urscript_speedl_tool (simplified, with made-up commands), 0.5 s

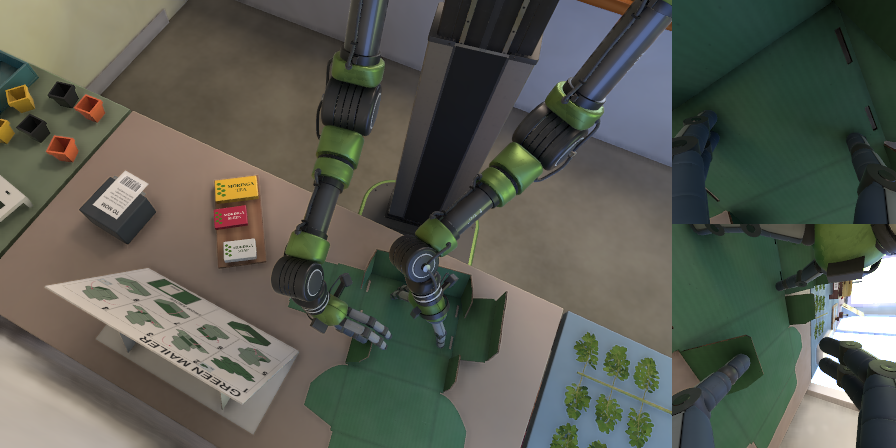R 81 985 216, 78 49 -39, 44 -87 -21, 70, tips 0 -44 146, 12 43 146, -12 43 147. L 197 1059 280, 0 100 0, 61 0 -79, 126, tips 0 74 146, 12 -74 147, -12 -74 147. Base. Camera 1936, 1 90 44, 100 -1 0

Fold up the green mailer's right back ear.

right: speedl(in_tool([0.005, -0.022, 0.045, 0.00, 0.00, 0.00]), a=5)
right: rq_move(111)
right: set_thumb([0.000, 0.000, 0.000])
right: set_index([0.000, 0.000, 0.000])
right: set_middle([0.000, 0.000, 0.000])
left: speedl(in_tool([0.000, 0.000, 0.000, 0.00, 0.00, 0.00]), a=5)
left: rq_move(21)
left: set_thumb([0.000, 0.004, -0.002])
left: set_index([0.000, 0.000, 0.000])
left: set_middle([0.000, 0.000, 0.000])
set_base([0.000, 0.000, 0.000])
